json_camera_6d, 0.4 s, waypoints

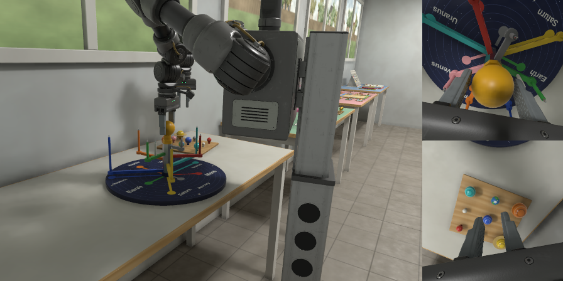R -130 -167 1513, -3 97 26, -98 2 -21, 26. L -161 -40 1188, -4 97 26, -31 23 -92, 62. Base. Camera 469, 3 -96 -26
{"right": {"position": [-0.130, -0.167, 1.513], "rotation": [0.205, 0.261, -0.943, -0.978, 0.021, -0.207], "gripper": 0.026}, "left": {"position": [-0.161, -0.040, 1.188], "rotation": [0.951, 0.112, -0.289, -0.308, 0.234, -0.922], "gripper": 0.062}, "base": [0.000, 0.000, 0.000]}

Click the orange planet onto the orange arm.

{"right": {"position": [-0.136, -0.159, 1.520], "rotation": [0.171, 0.261, -0.950, -0.985, 0.012, -0.174], "gripper": 0.066}, "left": {"position": [-0.161, -0.053, 1.184], "rotation": [0.954, 0.110, -0.280, -0.298, 0.235, -0.925], "gripper": 0.065}, "base": [0.000, 0.000, 0.000]}
